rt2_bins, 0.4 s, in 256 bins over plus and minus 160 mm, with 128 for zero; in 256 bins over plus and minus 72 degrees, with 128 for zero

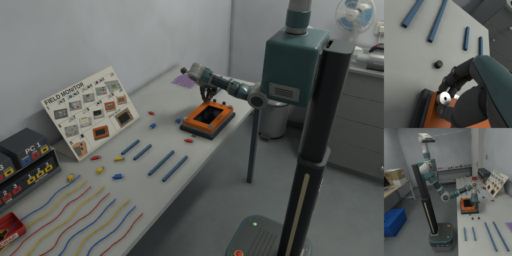R 520 -257 870, 1 0 -100, -17 -98 0, 16, tips 13 30 124, 24 62 126, 6 61 125, -10 42 56, -22 42 51. Base. Camera -195 1072 1715, 43 -70 -57, -86 -51 -2

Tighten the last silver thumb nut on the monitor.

0 127 127 129 128 128 201 190 128 124 128 128 132 128 128 132 128 128 128 128 128 128 128 128 128 128
